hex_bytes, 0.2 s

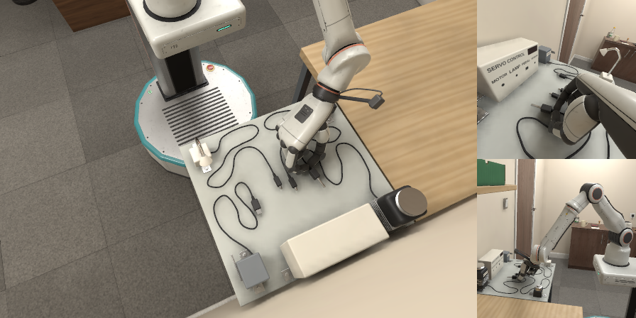R 180 730 277, 21 91 -36, -87 0 -49, 0, tips 25 54 154, 27 75 157, 9 63 90, -14 58 81, -31 58 73. Base. Camera 1537, 0 92 38, 100 0 0

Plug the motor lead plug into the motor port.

8F77DD78B7D783E882FFF7F77D08247EE83782680080F7F48028147F2800800800800800800
